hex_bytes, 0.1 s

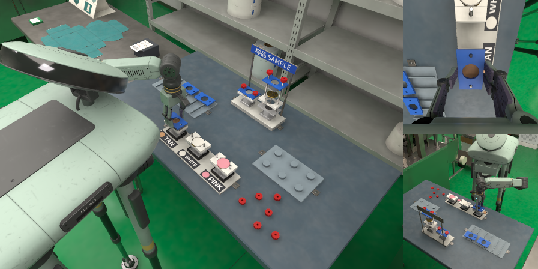R -109 801 840, 0 100 0, -74 0 -67, 53. Base. Camera 899, 0 73 68, 100 0 0

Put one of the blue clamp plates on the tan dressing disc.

8008008188008008009EB800800800
